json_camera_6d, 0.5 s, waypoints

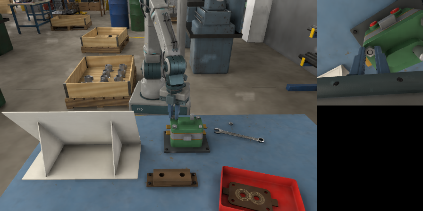R 64 43 941, 1 86 50, 90 21 -38, 16. Base. Camera 635, -1 -86 -51
{"arm": {"position": [0.064, 0.043, 0.941], "rotation": [0.430, -0.458, 0.778, 0.903, 0.208, -0.377], "gripper": 0.016}, "base": [0.000, 0.000, 0.000]}

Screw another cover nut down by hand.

{"arm": {"position": [0.063, 0.042, 0.942], "rotation": [0.752, -0.338, 0.566, 0.659, 0.372, -0.654], "gripper": 0.000}, "base": [0.000, 0.000, 0.000]}
